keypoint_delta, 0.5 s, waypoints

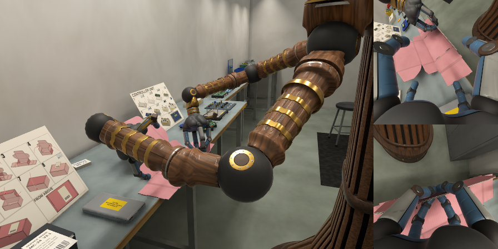R 47 508 1164, 15 85 -50, -97 2 -26, 3, tips 0 -7 178, 14 -1 175, 1 16 175, -18 4 176. L -143 385 909, 36 57 74, 92 -7 -39, 168, tips 0 94 179, 93 0 179, 0 -94 179, -94 0 179. Base. Camera 1362, -1 31 95, 100 4 0

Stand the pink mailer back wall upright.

R499500500498500499507500501t501514491i492501495m502499499r510488494 L438524560533423487554556476t500500500i499500501m500500500r501500500 B501500500
